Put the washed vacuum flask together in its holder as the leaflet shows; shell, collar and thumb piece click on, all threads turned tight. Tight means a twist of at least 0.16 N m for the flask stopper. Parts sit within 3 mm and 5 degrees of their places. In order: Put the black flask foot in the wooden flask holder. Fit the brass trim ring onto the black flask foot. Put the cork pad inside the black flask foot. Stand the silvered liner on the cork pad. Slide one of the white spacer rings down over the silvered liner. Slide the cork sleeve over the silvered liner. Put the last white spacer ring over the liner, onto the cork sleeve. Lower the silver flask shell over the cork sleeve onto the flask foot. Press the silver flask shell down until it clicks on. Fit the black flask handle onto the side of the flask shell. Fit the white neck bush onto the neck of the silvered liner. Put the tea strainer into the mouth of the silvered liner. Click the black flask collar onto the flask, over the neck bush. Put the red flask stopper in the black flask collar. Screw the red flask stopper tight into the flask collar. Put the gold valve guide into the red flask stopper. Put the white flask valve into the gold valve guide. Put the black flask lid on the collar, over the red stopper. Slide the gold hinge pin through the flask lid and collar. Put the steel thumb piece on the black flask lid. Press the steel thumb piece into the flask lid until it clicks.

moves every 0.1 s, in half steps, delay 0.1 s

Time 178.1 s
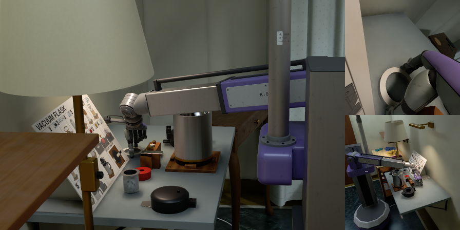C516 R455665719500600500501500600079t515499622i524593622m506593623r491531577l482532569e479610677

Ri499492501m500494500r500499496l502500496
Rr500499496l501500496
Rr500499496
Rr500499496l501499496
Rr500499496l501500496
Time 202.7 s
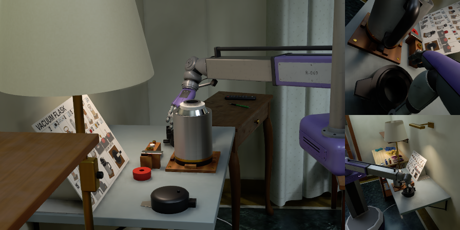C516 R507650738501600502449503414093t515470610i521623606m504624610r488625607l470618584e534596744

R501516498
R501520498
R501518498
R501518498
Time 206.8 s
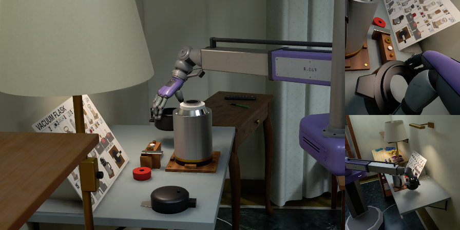C516 R491637736503600501418503443093t516482618i521610615m504612620r487609617l471601598e528586737

R467434481502540501500
R475432472501540503500i499490503m501487503r502496501l500502499
R487434465499540502500
R498434458500540500500
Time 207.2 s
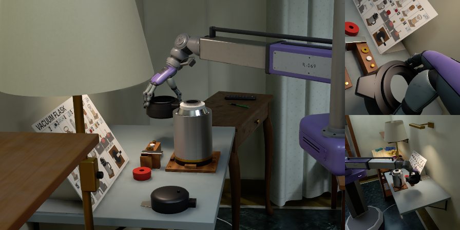C516 R484622731503600500404503472093t515482618i521610615m505612620r488609617l471603597e527572725

R508436450502538501500t497518503r501497501l500499501
R523436441502538501500
R535436430500538500500
R547438423500538500500
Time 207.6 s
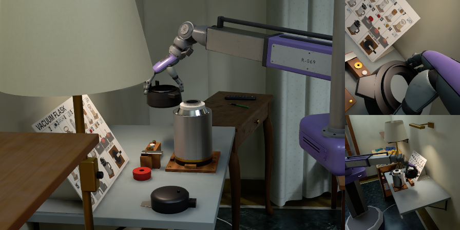C516 R487611721503600500400503496093t514482618i522610615m505612620r488609617l471603598e531563712

R553436417500538500500
R556436415500538500500
R556436415500538500500t498517503i498491503r501496502l500498501
R555438417500538500500
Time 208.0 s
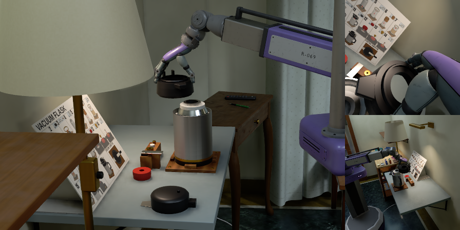C516 R497598705502600500403502524093t514482618i522610615m505612620r488609617l471602598e543553690

R554440418498538499500
R545460429498536499500t499517503r501493502l500502499
R534488446500534500500
R521524471499534497500
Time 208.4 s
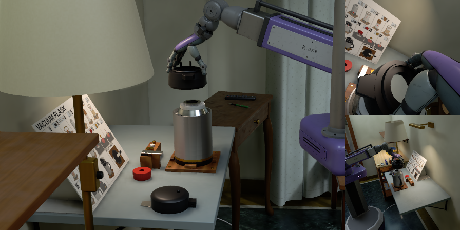C516 R507588689501600499413502549093t515482618i521611615m505612620r488609618l471602598e552545669

R509550489499530497500t497517503m500487502r501496501l500499501
R501554498498520499500
R503542499500508500500
R503522499
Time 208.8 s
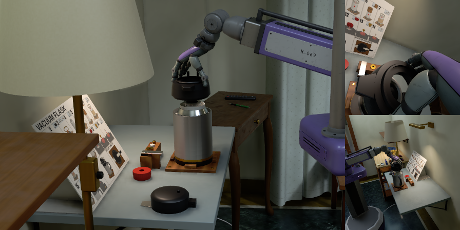C516 R509599687502600498423503564093t516482618i521610615m504612620r488609617l472602598e553553661

hold
R502498501500500500500t496516503r502497501l500499501
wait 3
Rt495516503m501487503r502496501
R503498499
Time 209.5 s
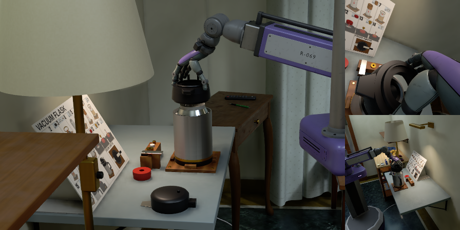C516 R509600687502600498423503564093t515482618i521610615m504612620r488609617l472601599e553554661

hold
hold
R504500500
R506502502
R504510500
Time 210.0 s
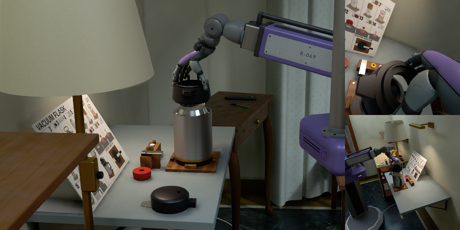C516 R509600687502600498423503564093t515482618i521610615m504612620r488609617l472601599e553555661

R503518499
R503526499
R502528501
R502524501
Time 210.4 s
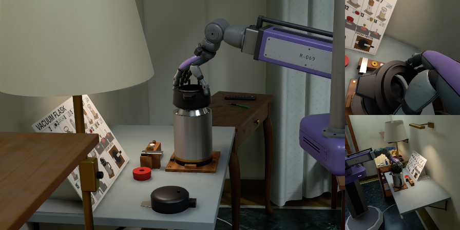C516 R509605687502600498423503564093t515482618i521610615m504612620r488609617l472601599e554558661

R503520499
hold
Rt497515503l500498501
hold
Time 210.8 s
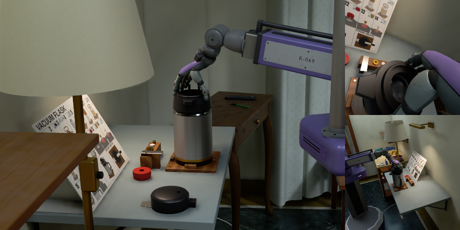C516 R509608687502600498423503564093t515482618i521610615m504612620r488609617l472601599e554561661

R502498501
Ri499492503m500487503l500501499
hold
R503498499
R503500499502502501500t498515503r501495502l500502499
R506504499503504502500
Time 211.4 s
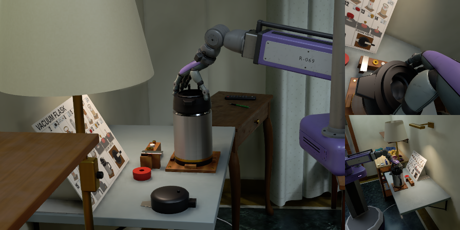C516 R509609687502600498423503564093t515482618i521610615m504612621r488609617l472601598e554562661

R506506499502502504500
R503506499
R502504501499500502500r501494502
R503502502497500501500
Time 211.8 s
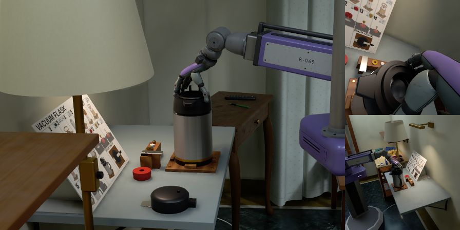C516 R509610687500600500424500565093t515482618i521610615m504612621r488609617l472603597e555563660

R503502502
R500502500
R498504499502500497500
R500504500500500496500
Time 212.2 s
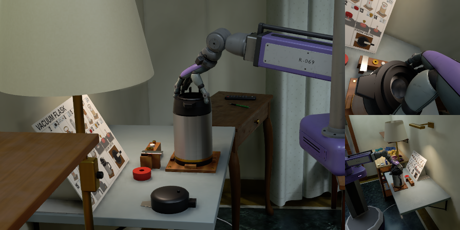C516 R509611687500600498424501565093t515482618i521610615m504611621r488608617l472603597e555564661

hold
hold
hold
R503508499
R503516499
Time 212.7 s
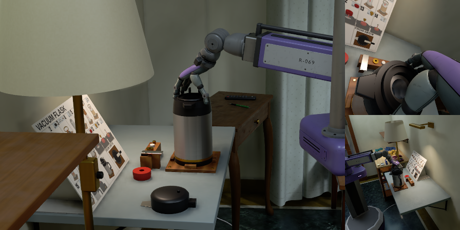C516 R509612687502600499424502565093t515482618i521610615m504611621r488608617l472603597e554564661

R503522499501500498500
R503526499t500522504i500490503m500490502r500499500
R503526499
R503520499
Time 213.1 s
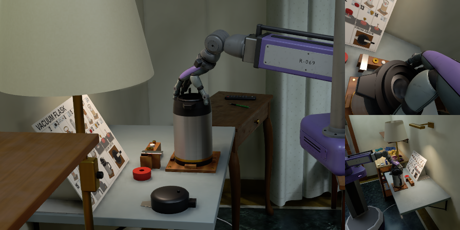C516 R509613687502600500424502565093t515481618i521611615m504612620r487609617l472603597e553565660

R502506501r501500500
R502494501
R502494501
hold
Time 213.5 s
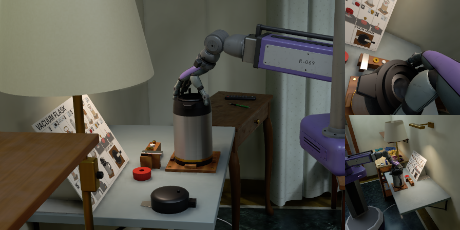C516 R509612687503600499424503565093t515482618i521611614m504613620r487611616l472603597e553565660

hold
Rt499511503i500494502m500494501r500499500
Rt499500500i499500500m499500500r499500500
Rt500499500i500501500m500501500r500501500l500501500
Rt498499499i500501499m500501499r500502499l500501499
Rt499500499i500501499m500501499l500502499
Rt497500499i500501499m500501499r500502498l500502499
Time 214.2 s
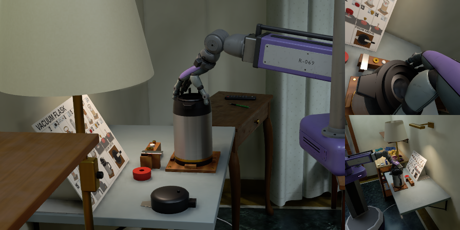C516 R509612687502600499424502565093t515480618i521613614m503614620r487612616l472604597e554564660

Rt498496498i500505497m500505497r500505497l500505496
Rt499491496i500508494m500508493r500509494l500508494
Rt502493497i500506495m501506494r500507495
Ri500503498l499505495
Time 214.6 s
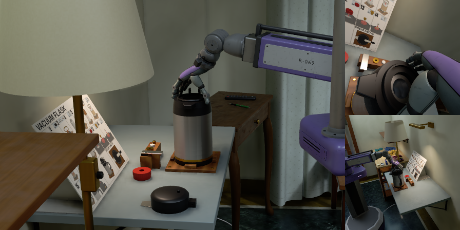C516 R509612687503600499424502565093t513476615i521617611m503619616r487617612l472609593e554564660

Rl499505496
Rt501501501i500499501
R502490501t501500500
R502472501
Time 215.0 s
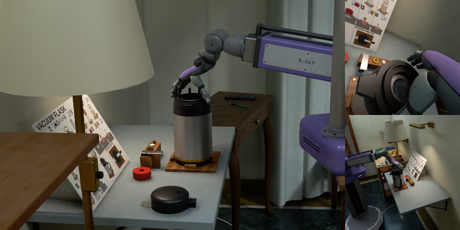C516 R509612687503600499424502565093t515473614i521620609m504622612r487621609l471616587e553564660

R503458499
R503456499m500499500
R503466499
hold
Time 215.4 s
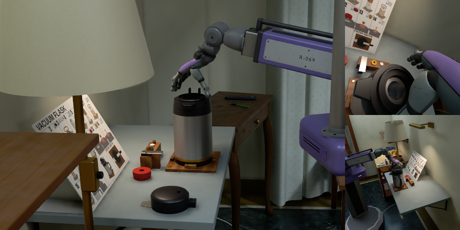C516 R509605687502600499424502565093t515473614i521619609m504621612r487621609l471616587e553559660

hold
R502498501
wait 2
Rt500501501i500498502m500500501r500499501
Rt502506505i501493506m501496504r500486505l500494506
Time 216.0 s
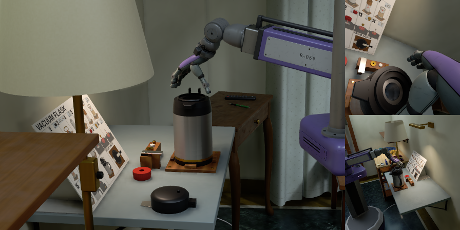C516 R509603687503600499424502565093t515473614i521619609m504621612r487621609l471616587e553557661

Rt502512507i502488509m501490508r501443504l502466517
Rt500515507i502485509m502486509r503420481l506436508
Rt500512504i501490505m501488507r503431470l510427483
Rr504462463l508449470
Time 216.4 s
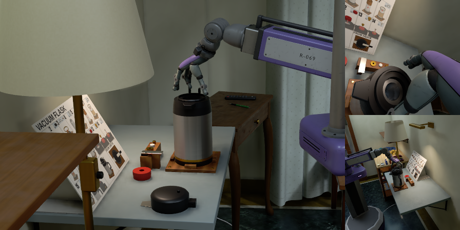C516 R509603687503600499424502565093t516487622i523604619m506608622r489544599l476556599e553557660

Rl505478477
hold
R503494499t499502500i500499501m500498500r500499497l502498494
R500474500t499505500i500496502m500495500
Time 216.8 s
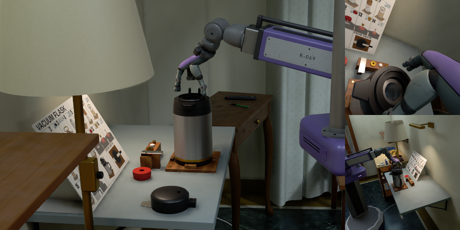C516 R509603687503600499424502565093t516490622i523603619m506605623r491532578l480534576e553557660

R492456497t499508500i500493503m500492500
R462468492499498502500t499510500i500490503m500490500
R428496487499494502500t499502500i500499500m501500500
R405528485502492501500t500506500i500497501m500497500r500499499l501500498
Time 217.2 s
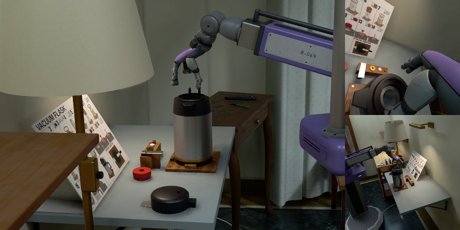C516 R501598686502600499423502564081t515500622i523595622m506596623r491532578l481532571e546553660

R400546482502494501500t500500499m500499500r500499500l501500500
R404558479501494503500t500503500i500495501m500496500l501500500
R406562476501492503500t500503500m500496500
R417568466501492503500i500499500m500499500
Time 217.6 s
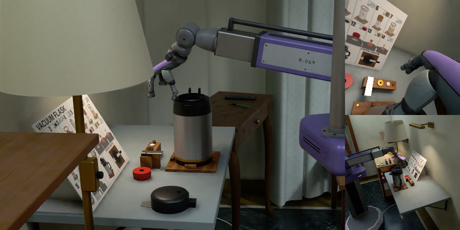C516 R483607682502600500420502560077t515501622i523593622m506595623r491531578l481532571e532559659

R429576455500492504500t500513500i500494501m500493500r500500497l501500498
R450582440500490504500t500500499i500499500m500498500r500501500l501500500
R466586431502490504500t500499500
R477588431502492504500r500500501
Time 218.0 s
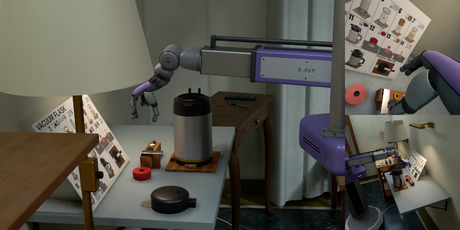C516 R470623672501600500417501555066t515508622i523589623m506590623r491531577l482532570e519572654

R487586439501492503500
R494582458t500499500
R498578477
R500574493499498502500
